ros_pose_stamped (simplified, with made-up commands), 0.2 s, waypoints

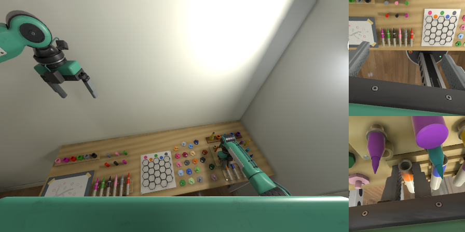R 420 -362 24, -51 -9 -86, 17 -99 0, 18. L 502 366 599, 0 0 -100, 0 -100 0, 110. Base. Head 0 49. Camera 133 1 902, 65 0 -76, 0 -100 0
right_pose: {position: {x: 0.4202, y: -0.3621, z: 0.0239}, orientation: {x: 0.960, y: 0.083, z: -0.266, w: 0.024}}
right_gripper: {position: 0.0178}
left_pose: {position: {x: 0.5019, y: 0.3662, z: 0.5991}, orientation: {x: 1.000, y: 0.001, z: -0.001, w: 0.001}}
left_gripper: {position: 0.1100}
base: {forward: 0.0000, left: 0.0000, turn_left: 0.000}
head: {pan: -0.002, tilt: 0.861}

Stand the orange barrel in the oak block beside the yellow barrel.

right_pose: {position: {x: 0.4212, y: -0.3628, z: 0.0346}, orientation: {x: 0.962, y: 0.083, z: -0.258, w: 0.023}}
right_gripper: {position: 0.0118}
left_pose: {position: {x: 0.5018, y: 0.3661, z: 0.5991}, orientation: {x: 1.000, y: 0.000, z: -0.001, w: 0.001}}
base: {forward: 0.0000, left: -0.0001, turn_left: 0.000}
